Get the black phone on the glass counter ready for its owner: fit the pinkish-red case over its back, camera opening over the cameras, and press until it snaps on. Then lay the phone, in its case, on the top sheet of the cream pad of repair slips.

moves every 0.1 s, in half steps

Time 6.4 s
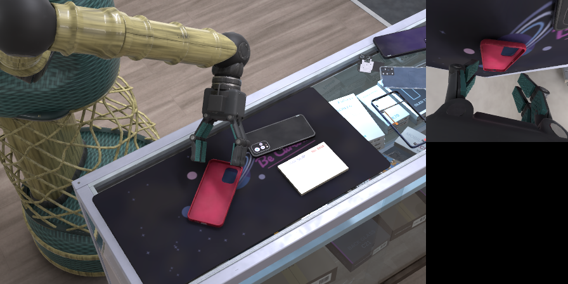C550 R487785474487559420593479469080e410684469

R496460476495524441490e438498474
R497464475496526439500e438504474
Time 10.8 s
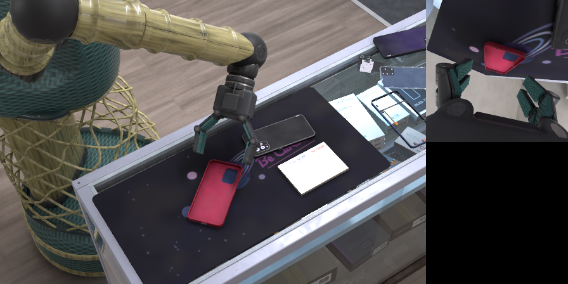C550 R489787476475557422595500470098e419683475

R497534497e514514492
R499526501e513512496
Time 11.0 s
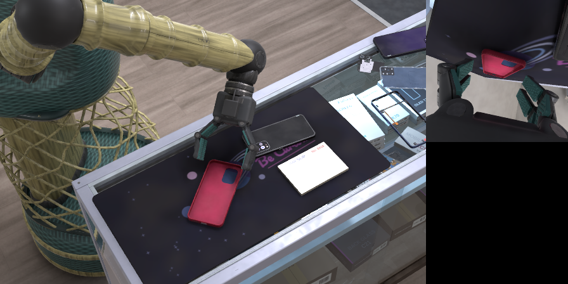C550 R489791476476557422595500470096e421685474

R501516501
R500510500
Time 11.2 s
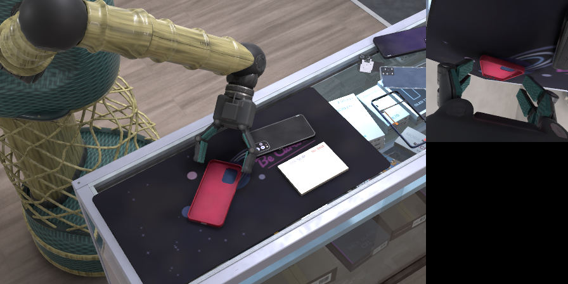C550 R489793476476557422595500470096e422686474

hold
hold
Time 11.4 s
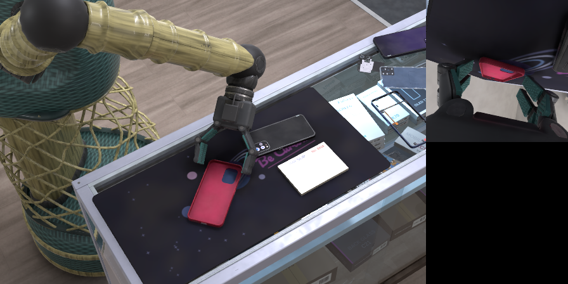C550 R489794476476557422595500470096e422686474

R500498500500500500477
hold
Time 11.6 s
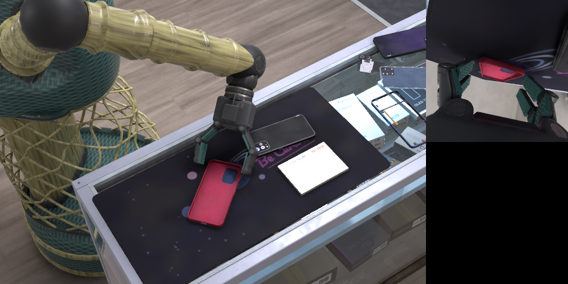C550 R489794476476557422596500470092e422686474

hold
hold
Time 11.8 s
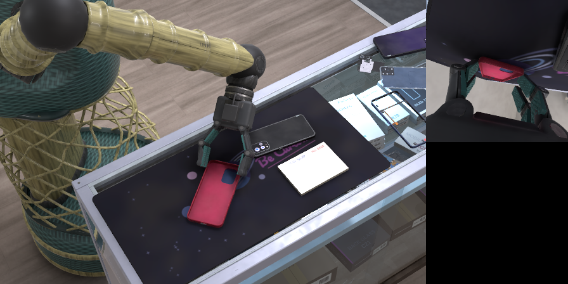C550 R489794476476557422596500470079e422686474

hold
R500500503500500500493
